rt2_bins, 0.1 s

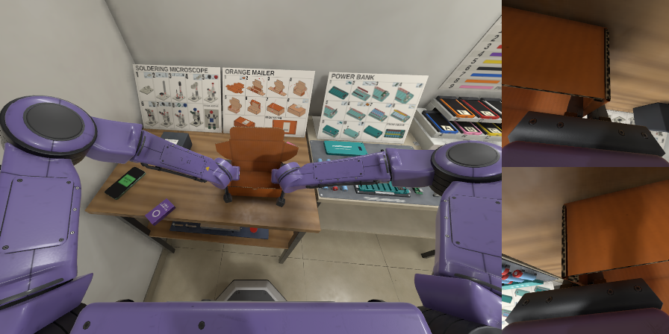R 546 -124 846, 60 -3 -80, 6 100 1, 13. L 562 85 852, 62 -3 -79, 6 100 1, 13. Base. Head 0 52. Camera 126 0 1437, 62 0 -78, 0 -100 0

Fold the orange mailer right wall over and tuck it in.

0 128 127 128 128 126 128 255 128 128 128 128 128 128 254 128 128 128 128 128
